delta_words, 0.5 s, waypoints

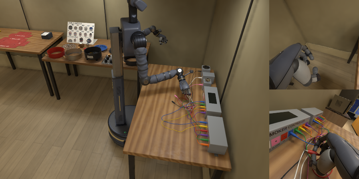R 457 1125 1404, 32 91 -25, -1 -26 -97, 1, tips 18 35 106, 20 56 108, 7 45 63, -10 43 56, -22 42 51. L 318 1008 2175, 18 94 -29, -84 0 -55, 12, tips 17 -27 107, 17 -66 108, 6 -44 74, -10 -40 66, -21 -39 60. Base. Camera 2032, -1 60 80, 100 1 0

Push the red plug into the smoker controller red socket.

R right 21 down 19 near 19 tipnear 7 cw 11 close 1t501504498i499496498m500500501r500500500l500500500 L right 0 close 1i500500500m500500500r500500500l500500500 B500500500
